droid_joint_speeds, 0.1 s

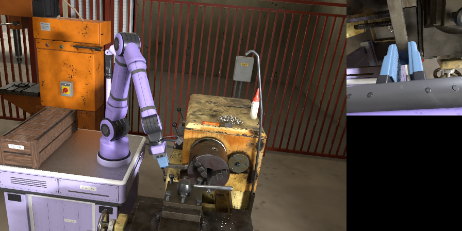R joints 33 7 -19 133 34 34 -83, 543 -377 1145, 34 2 -94, 6 -100 0, 16. Camera 652 -1535 1810, -7 93 -35, 99 10 8

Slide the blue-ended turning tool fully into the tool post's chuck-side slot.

[0.12, 0.22, 0.05, 0.04, 0.35, -0.21, -0.28, 1.00]
